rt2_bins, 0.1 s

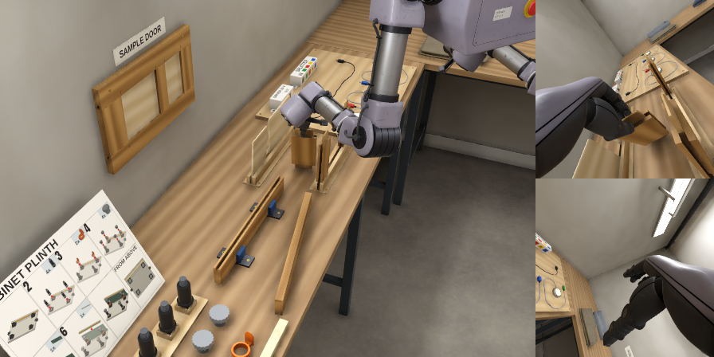R 391 -295 1224, 57 -59 -57, 76 12 64, 96, tips 15 -12 123, 26 105 124, 5 106 125, -16 106 122, -40 102 103. L 384 234 1039, 23 -16 -96, -78 56 -28, 9, tips 15 -34 125, 21 -58 126, 5 -59 125, -12 -58 122, -31 -61 109. Base. Camera -944 1049 2010, 71 -37 -60, -46 -89 1

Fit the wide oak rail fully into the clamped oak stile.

0 128 128 128 128 128 128 0 128 128 128 128 128 128 128 128 128 128 128 128 128 128 128 128 128 128 128 128 128 255 128 126 128 128 130 128 128 129 128 128 130 127 128 129 128 128 128 128
